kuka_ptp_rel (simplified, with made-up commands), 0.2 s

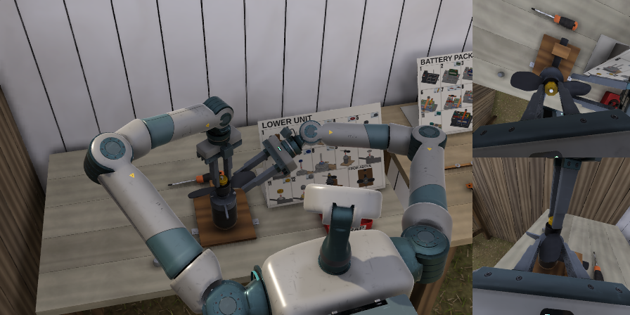R joints 84 36 -89 102 -46 39 -58, 574 61 1034, -12 90 -42, 99 13 0, 54. L joints 121 29 -112 105 -65 78 91, 567 126 1073, 0 0 -100, 40 -92 0, 34. Torso joints 684. Camera -557 356 2287, 69 -17 -70, -27 -96 -3

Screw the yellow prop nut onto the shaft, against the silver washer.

L: PTP_REL {A1 -1.88, A2 0.56, A3 2.73, A4 -0.01, A5 -1.39, A6 2.05, A7 -21.10}
L: GRIP(23.7)
